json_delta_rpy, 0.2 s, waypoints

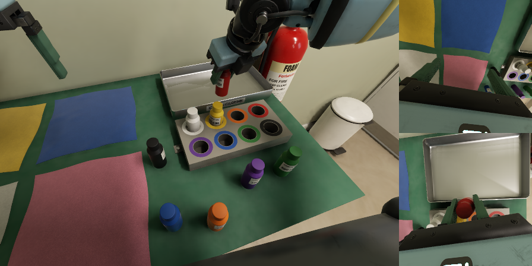R 598 -156 123, 41 11 -90, 26 -97 1, 35. L 537 227 222, 0 0 -100, 0 -100 0, 110. Base. Head -12 52. Camera 221 -16 390, 60 -13 -79, -21 -98 0

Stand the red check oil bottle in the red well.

{"right": {"position": {"x": -23.6, "y": -38.8, "z": -1.0}, "rotation": {"roll": 0.1, "pitch": 0.5, "yaw": -1.5}, "grip": 0.21}, "left": {"position": {"x": -0.1, "y": 0.1, "z": -0.3}, "rotation": {"roll": 0.1, "pitch": 0.0, "yaw": 0.0}}}
